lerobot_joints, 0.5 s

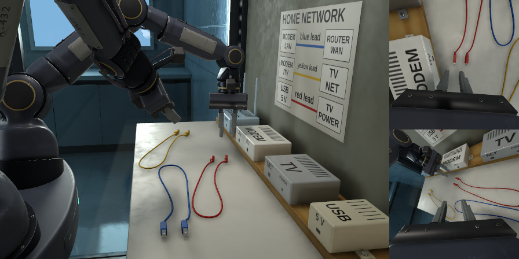R joints -15 23 32 125 79 -18 129, 397 88 194, 53 56 -64, 19 -81 -56, 34. L joints 3 49 -6 62 -7 71 65, 592 262 77, -6 -16 -99, -94 35 0, 24. Torso joints 463. Base. Camera 275 -657 372, 22 93 -28, 97 -23 0
{"right_j1.pos": -14.6, "right_j2.pos": 23.1, "right_j3.pos": 32.1, "right_j4.pos": 125.3, "right_j5.pos": 78.7, "right_j6.pos": -18.5, "right_j7.pos": 129.5, "right_grip.pos": 31, "left_j1.pos": 3.3, "left_j2.pos": 49.0, "left_j3.pos": -6.2, "left_j4.pos": 61.8, "left_j5.pos": -6.8, "left_j6.pos": 71.4, "left_j7.pos": 64.8, "left_grip.pos": 21, "t1.pos": 462.5, "forward.pos": 0.0, "left.pos": 0.0, "turn_left.pos": 0.0}

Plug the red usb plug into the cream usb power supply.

{"right_j1.pos": -14.6, "right_j2.pos": 23.1, "right_j3.pos": 32.1, "right_j4.pos": 125.3, "right_j5.pos": 78.7, "right_j6.pos": -18.5, "right_j7.pos": 129.5, "right_grip.pos": 31, "left_j1.pos": 3.9, "left_j2.pos": 52.4, "left_j3.pos": -6.5, "left_j4.pos": 65.2, "left_j5.pos": -6.7, "left_j6.pos": 64.6, "left_j7.pos": 65.0, "left_grip.pos": 21, "t1.pos": 462.5, "forward.pos": 0.0, "left.pos": -0.1, "turn_left.pos": 0.0}
